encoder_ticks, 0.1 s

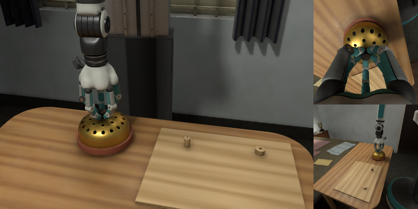R joints 2 55 119 -1 6 -90, 454 -16 98, 0 0 -100, 4 100 0, 22, tips 0 -18 147, 18 -5 147, 11 16 147, -12 16 147, -18 -6 147. Torso joints 870. Camera 1182 229 570, -85 -10 -51, -12 99 -1
2074,2673,3403,2040,2113,1030,22,0,-18,147,18,-5,147,11,16,147,-12,16,147,-18,-6,147,870

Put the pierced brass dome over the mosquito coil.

2074,2656,3414,2040,2119,1030,32,0,-26,146,24,-8,146,15,21,146,-16,21,146,-25,-8,146,870
